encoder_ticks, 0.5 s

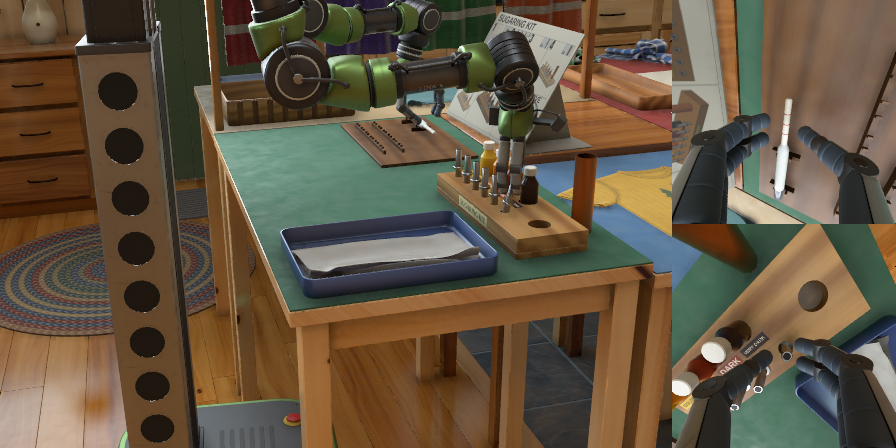R joints 0 7 89 35 -77 117, 543 -156 895, 0 0 -100, -48 -88 0, 24, tips 0 -21 145, 12 20 146, -12 20 146. L joints 29 17 72 -7 -107 -24, 525 461 868, 36 4 -93, -93 -11 -36, 30, tips 0 24 145, 12 -23 147, -12 -24 146. Torso joints 748. Base. Camera 74 -1561 1389, 10 93 -36, 99 -12 -3
2044,2128,3059,2448,1175,3375,24,0,-21,145,12,20,146,-12,20,146,2380,2244,2871,1966,833,1780,30,0,24,145,12,-23,147,-12,-24,146,748,0,0,2048

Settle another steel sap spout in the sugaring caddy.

2044,2129,3059,2448,1175,3375,10,0,-12,145,12,13,146,-12,13,146,2380,2245,2871,1966,832,1780,30,0,24,145,12,-23,146,-12,-23,146,748,0,0,2048
